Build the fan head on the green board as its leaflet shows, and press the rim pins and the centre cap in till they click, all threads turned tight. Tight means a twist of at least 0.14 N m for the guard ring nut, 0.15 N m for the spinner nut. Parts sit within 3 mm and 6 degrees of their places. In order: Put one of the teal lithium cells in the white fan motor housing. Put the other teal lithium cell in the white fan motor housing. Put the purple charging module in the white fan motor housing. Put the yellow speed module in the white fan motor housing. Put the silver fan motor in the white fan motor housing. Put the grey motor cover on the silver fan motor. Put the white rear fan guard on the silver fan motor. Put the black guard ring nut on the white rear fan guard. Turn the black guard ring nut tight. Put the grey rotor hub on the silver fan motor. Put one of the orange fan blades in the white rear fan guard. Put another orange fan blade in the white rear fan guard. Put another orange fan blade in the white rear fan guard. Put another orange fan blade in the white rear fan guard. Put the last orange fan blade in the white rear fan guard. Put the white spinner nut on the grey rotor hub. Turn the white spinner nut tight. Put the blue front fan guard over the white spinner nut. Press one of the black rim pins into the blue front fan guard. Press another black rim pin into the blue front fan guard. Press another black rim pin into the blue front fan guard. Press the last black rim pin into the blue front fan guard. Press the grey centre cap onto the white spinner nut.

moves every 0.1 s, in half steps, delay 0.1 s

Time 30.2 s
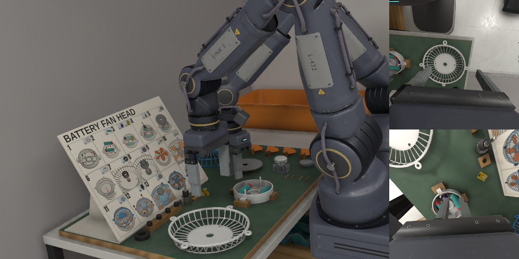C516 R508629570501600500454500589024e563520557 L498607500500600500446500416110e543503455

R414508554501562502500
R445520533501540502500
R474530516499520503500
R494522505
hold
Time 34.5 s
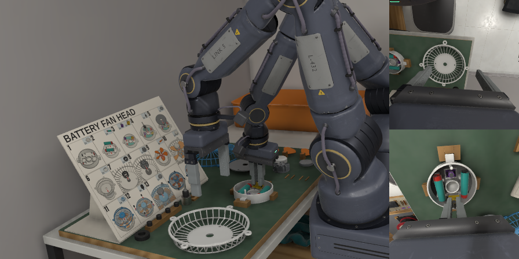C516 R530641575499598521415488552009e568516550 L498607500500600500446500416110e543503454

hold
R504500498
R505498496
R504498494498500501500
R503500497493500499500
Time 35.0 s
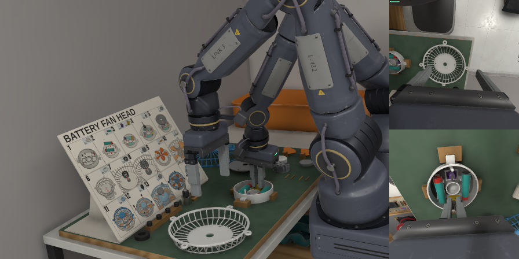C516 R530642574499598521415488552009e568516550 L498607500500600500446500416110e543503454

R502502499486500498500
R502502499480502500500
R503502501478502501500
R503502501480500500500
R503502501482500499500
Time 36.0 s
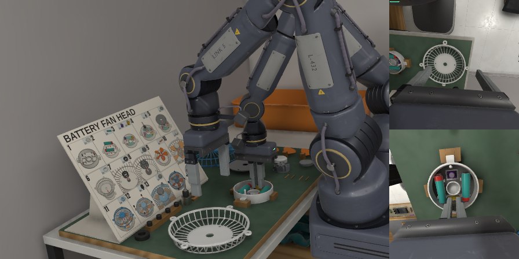C516 R530643575500600499415500553009e569516570 L498607500500600500446500416110e543503454

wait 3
R502498499500500500500
hold
hold
R503500501
R503500501500500500510
R503500501500500500507
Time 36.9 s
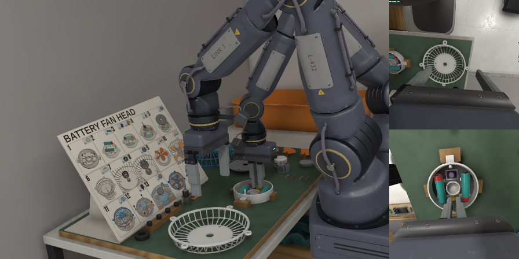C516 R530643575500600499415501553009e569516571 L498607500500600500446500416110e543503454

hold
hold
hold
hold
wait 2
R503470501 L492508532501500502460
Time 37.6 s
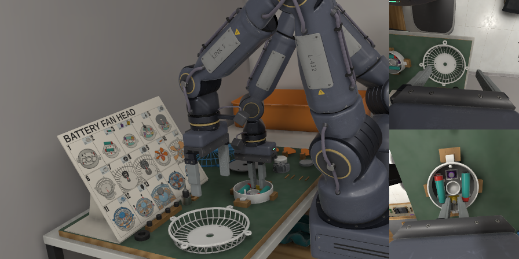C516 R530643575500600499415501553016e569516571 L498607500500600500446500416110e543503454

R508440508502500499500 L483516565501500502460
R526424528 L475524596500500500460
R546426549 L469530617
R568438573 L466532625
R582450586 L467532627501498502460
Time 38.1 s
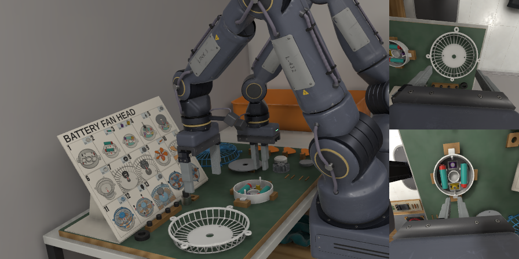C516 R537627582500600500415500553016e588506575 L492613522500600499446500416093e527507475

R586456589 L466532625503498501460
R586456589500500500500 L466532625503500501463
R586456589 L467532622
R587456592 L467530618
R584458590 L475524590501498502500
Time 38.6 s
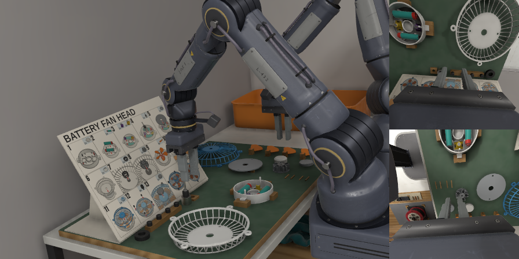C516 R559615606500600499415500553016e613502583 L483622555500600500446500416034e515520501

R579460583 L481516561
R561468563 L491506528
R541478543
R518490520
R507496506
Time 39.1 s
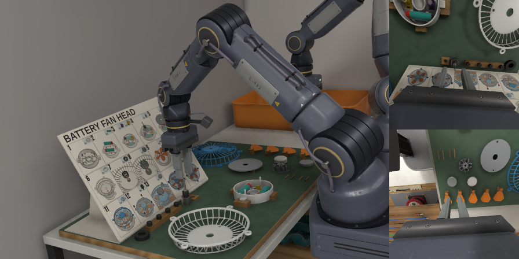C516 R575607623500600500415500553016e625503584 L480625566500600500447500415034e513525508

hold
hold
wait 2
R498498496 L501498497
L500498496
R498498496
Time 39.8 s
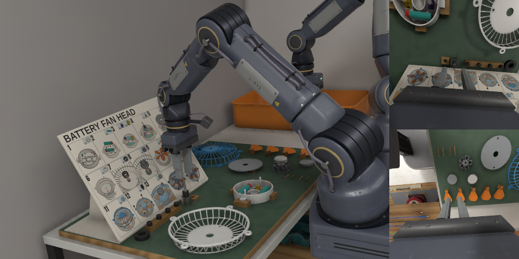C516 R575607623500600500415500553016e625502584 L479625566500600500447500415034e513525508

hold
hold
hold
L499520498
L499542498
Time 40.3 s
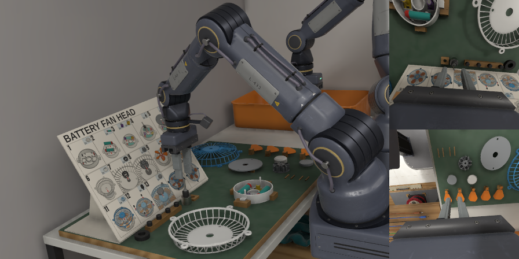C516 R575607623500600500415500553016e625502584 L479627566500600500447500415034e513526508

L501554497
L502552499
L501540497
L501528497
L501512497
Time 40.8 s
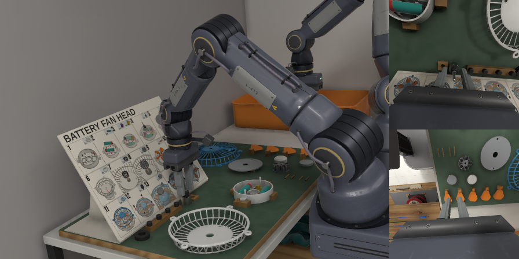C516 R575607623500600500415500553016e625502584 L479639566500600500447500415034e510531512

hold
hold
L502498499502500499466
hold
L499498498500500500500
hold
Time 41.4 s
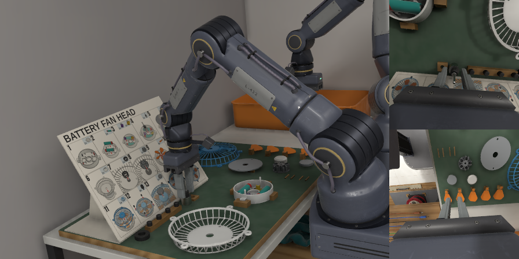C516 R575607623500600500415500553016e625502584 L479639566500600500447500415020e510531512

hold
hold
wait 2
L504474498
L513448499
L547444501
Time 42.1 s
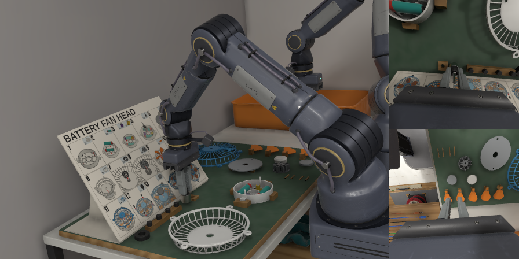C516 R575607623500600500415500553016e625502584 L480634566500600500447500415016e511529510

L582454503
L609472504
L625486505
L634494506
L627496505499502498500
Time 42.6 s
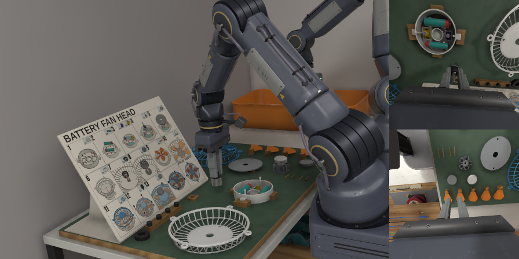C516 R575607623500600500415500553016e625502584 L508628567499600500447500415016e525517510

L606502503
L581514501
L544528500
L515534500
L501524497
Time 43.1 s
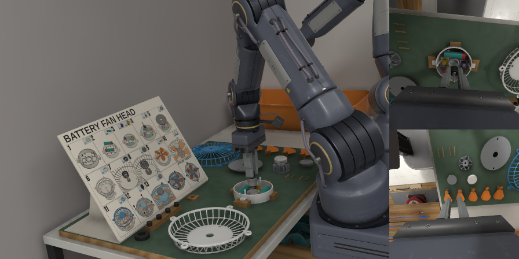C516 R575607623500600500415500553016e625502584 L526633568500600500446500416016e532517515

hold
hold
hold
hold
L502500499
L502504499
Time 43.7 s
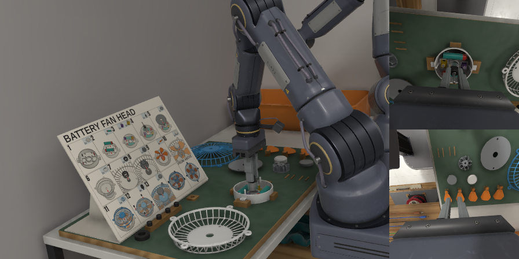C516 R575607623500600500415500553016e625502584 L526634568500600500446500416016e532517516

L502506499
L501508497
L501510497
L501512497
L501510497
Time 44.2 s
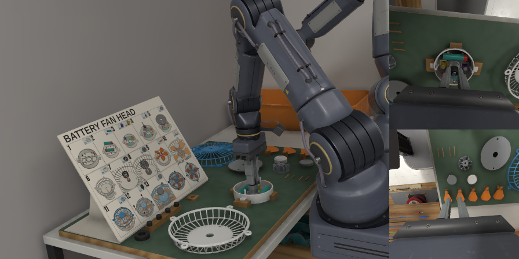C516 R575607623500600500415500553016e625502584 L526637568500600500446500416016e532518517

L501506497
hold
hold
L501502497
L501506497
L501508497
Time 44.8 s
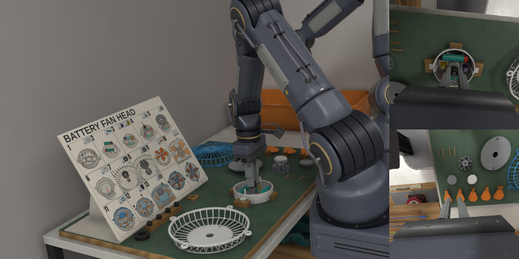C516 R575607623500600500415500553016e625502584 L526638568500600500446500416016e531519518

L501512497
L501516497
L501518497
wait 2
L501522497
L501526497
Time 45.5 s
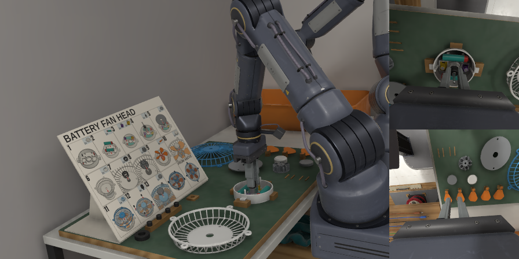C516 R575607623500600500415500553016e625502584 L526638568500600500446500416016e531519518

hold
hold
hold
L503528497
L503530497
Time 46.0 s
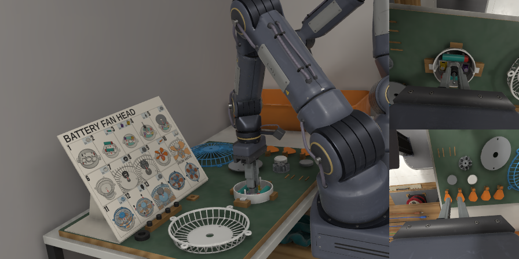C516 R575607623500600500415500553016e625502584 L526639568500600500446500416016e531519519

hold
L502526495
hold
hold
L501516497
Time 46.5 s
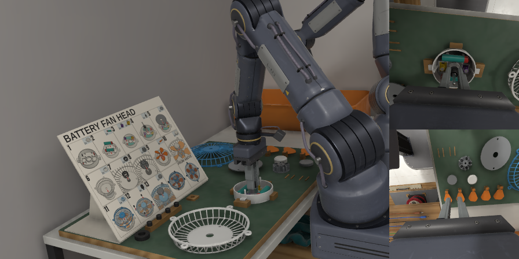C516 R575607623500600500415500553016e625502584 L526640568500600500446500416016e531520519

L501510497
L501504497
L501498497500500500510
hold
L503496497
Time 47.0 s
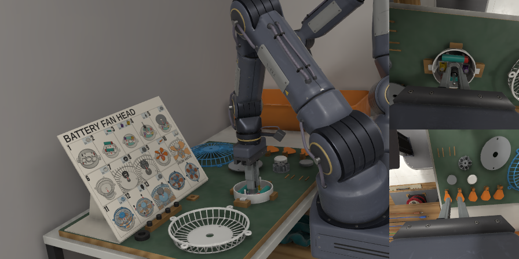C516 R575607623500600500415500553016e625503584 L526640568499600500446500416016e532520519

hold
L501498497
R501500497
hold
hold
hold
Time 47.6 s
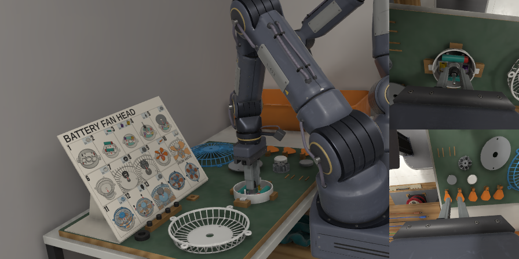C516 R575607623500600500415500553016e625502584 L526639568500600500446500416026e532519519

R474514501500498500540 L501470497
R444532503501494502540 L501438497
R415548505501490502540 L497412493
R398556506501488502540 L493406479
R390562508501488502540 L480418445
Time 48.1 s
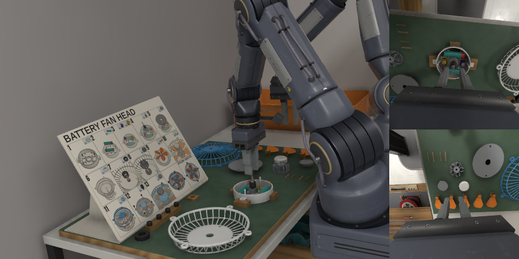C516 R558617625500600500412500548036e604505588 L525623566500600500446500416026e534512508

R387562507501488502540 L465440413
R391560507501488502540 L456464391
R398556506501488502540 L453476381
R419546505502490504531 L453482374
R447528504 L452484377
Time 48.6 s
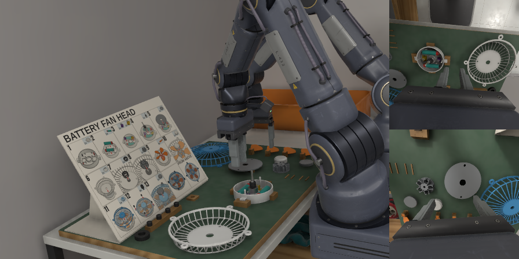C516 R531632627499600500408499539108e578519594 L514613539500600501446501416026e534504481

R474512501501498502500 L452484379
R491502500 L452484379
L453482381
L457484390
L467488412
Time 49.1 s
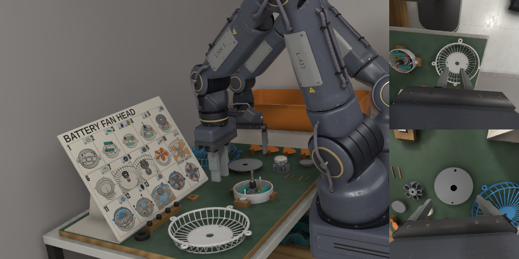C516 R528634627499600500407499538110e575521594 L501608508500600501446501416026e542503458

L478492440
L489494470
hold
hold
L501500502
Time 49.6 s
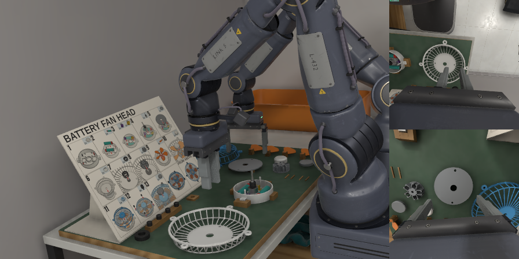C516 R528634627498600500407499538110e575521594 L498607500500600500446500416026e544503455

hold
hold
R503498501
L503500501
R503500501
hold
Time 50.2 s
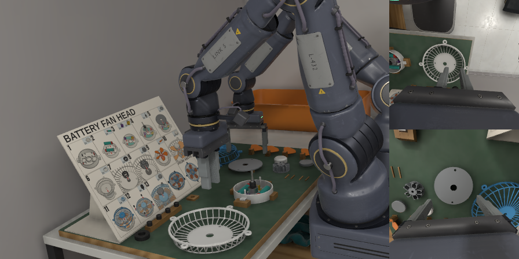C516 R528634628498600500407498538110e575521595 L498607500500600500446500416026e544503455

hold
R502498499
R502510499
R500534500499500498500
R500546500
R500540500
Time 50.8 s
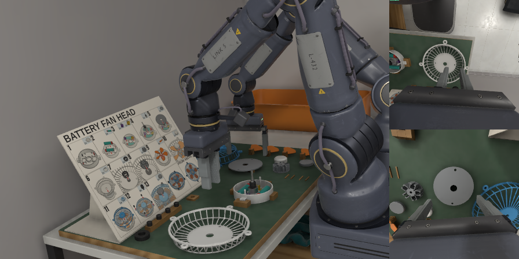C516 R528639628499600500407500538110e572524596 L498607500500600500446500416026e544503455

R501524497
hold
hold
hold
R503498501500500500480
hold
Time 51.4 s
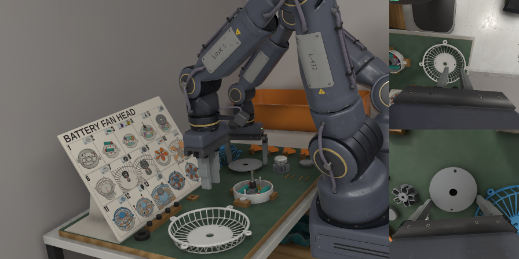C516 R528643628499600500407500538110e570526597 L498607500500600500446500416026e544503455

hold
hold
hold
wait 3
R501474493
R502448484
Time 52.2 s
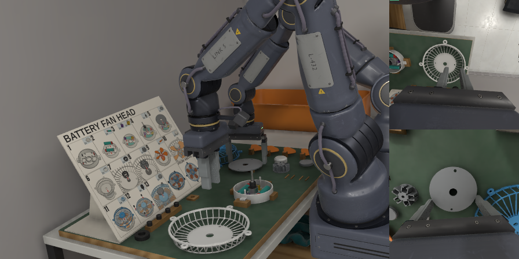C516 R528641627500600500407500538105e571525596 L498607500500600500446500416026e544503455

R502438455 L502498499
R502448427
R503458409
R503466404
R503470400
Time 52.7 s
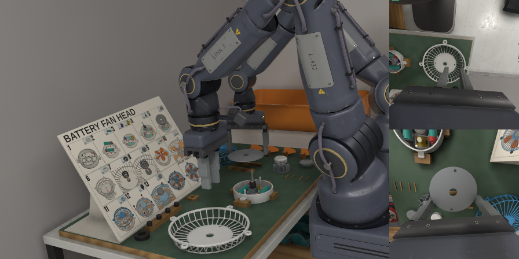C516 R528629609499600500407499538105e577514584 L498607500500600500446500416026e544503455

R503472400
R503472398
R502472403
R502476403
R503484409
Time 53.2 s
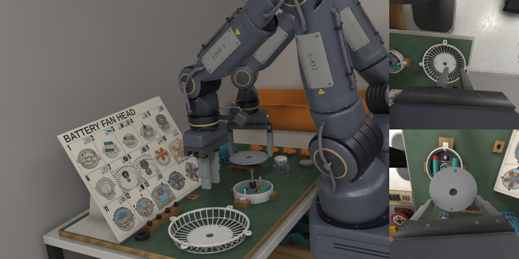C516 R528622582499600500407499538105e582508570 L498607500500600500446500416026e544503455

R503506437
R503524468
R502522490
hold
hold
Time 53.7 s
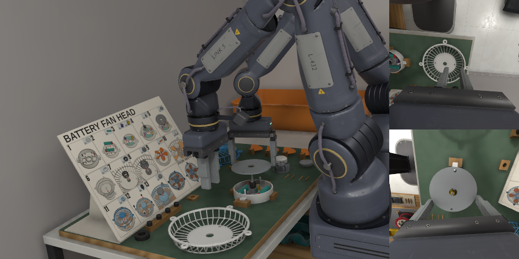C516 R528625573500600500407500538105e581508566 L498607500500600500446500416026e544503455

hold
R503518501
R503538501500498500500
R502544499
R502538499e473518508
R503522501
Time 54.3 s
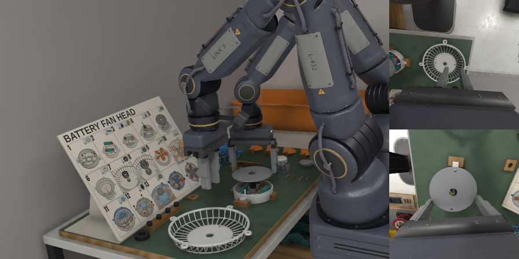C516 R528632573500600500407500537105e575512566 L498607500500600500446500416026e544503455

hold
hold
R502498499
hold
R502502499
R502504499
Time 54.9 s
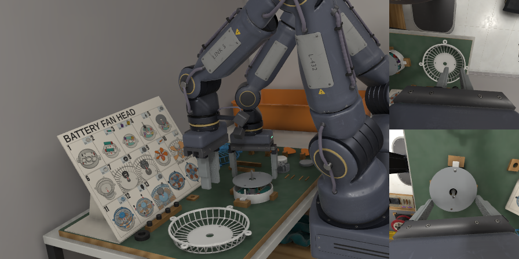C516 R528634573500600500407500537105e574512567 L498607500500600500446500416026e544503455

R503508501
R503508501
R503510501
R502510499
R502510499
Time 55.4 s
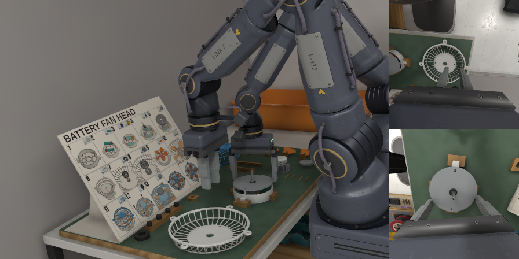C516 R528637573500600500407500537105e572514567 L498607500500600500446500416026e544503455

R502510499
R502508499
hold
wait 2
R503500501500500500510
hold
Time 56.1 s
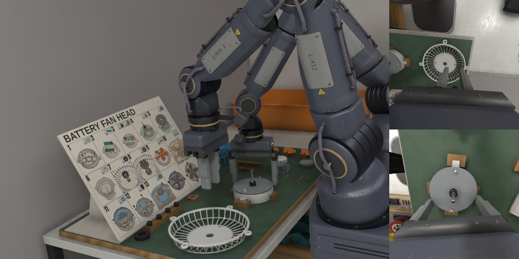C516 R528639573500600500407500537105e571515567 L498607500500600500446500416026e544503455

hold
R502498499
hold
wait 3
R506470504 L503516492507482501496
R514444511 L505538482516464502500
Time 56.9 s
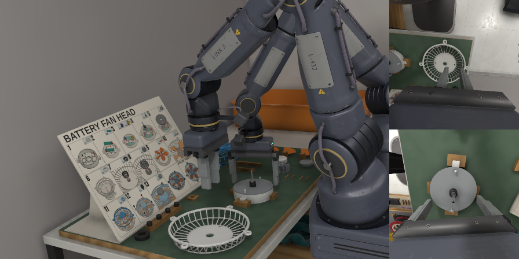C516 R528638573500600500407500537110e572513567 L498608500500600501447501415026e544503455

R536434536 L507558473524446500500
R562440564 L508570468531434497500
R578448581 L509572465535430495500
R585456587 L507566466532434494500
R585460587 L504550474524450494500
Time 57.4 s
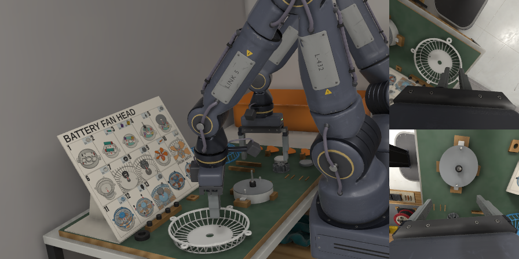C516 R541623588499600500407499537110e594504576 L499625492496597525499525403022e540504455

R586460589 L503534481515468493500
R586460589 L503516492507484497500
R585462587
R582462586
R576464582 L500498500
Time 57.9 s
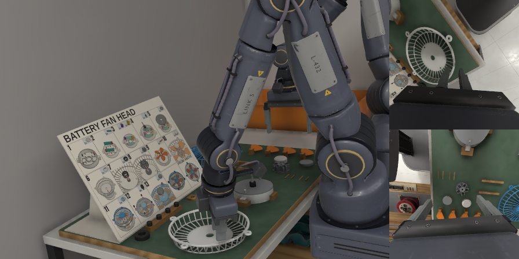C516 R564613611499600499407499537110e617502583 L500631489493594533520534408022e536506455

R560472565
R540482541
R520490520
R509496505
R502498499
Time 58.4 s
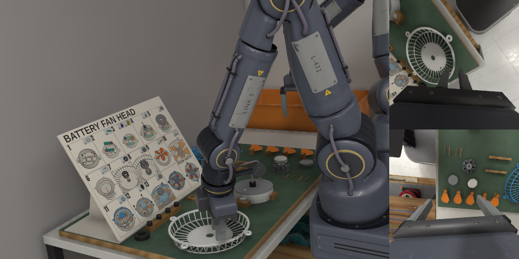C516 R575607623499600500407500537110e625502584 L499631489493594533520534408022e535506455

hold
hold
hold
L504498498
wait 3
L500518504
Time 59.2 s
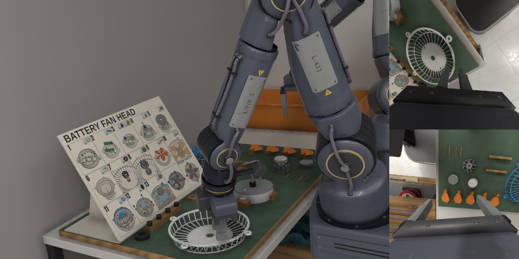C516 R575607623500600500407500537110e625502584 L500631489493594533520534408022e536506455

L500534511
R500500500 L499544513
L498540514
L499532512
L501520508
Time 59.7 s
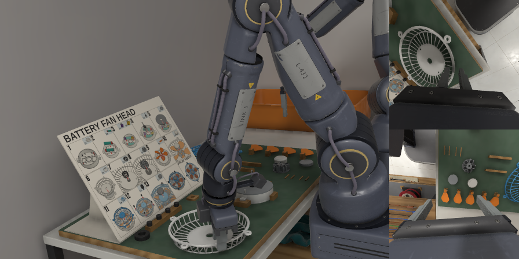C516 R575607623500600500407500537110e624502584 L499640492493594533520534408022e523512456

L502510504
hold
hold
L502498499500500500478
hold
hold
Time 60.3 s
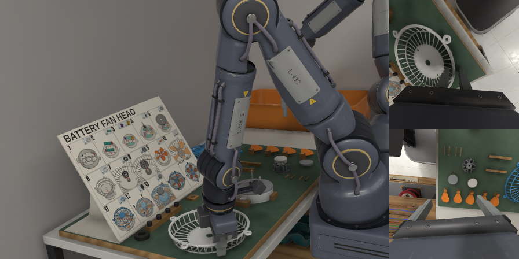C516 R575607623500600500407500537110e624502584 L499642493493594533520534408022e521513456

hold
hold
hold
hold
hold
L503474501
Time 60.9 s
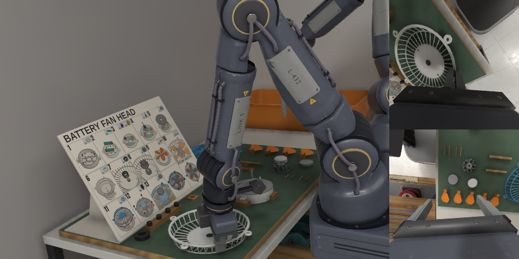C516 R575607623500600500407500537110e624502584 L499642493493594533520534408003e521513456

L508448508
L520434530
L533438553
L543450571
L549464581
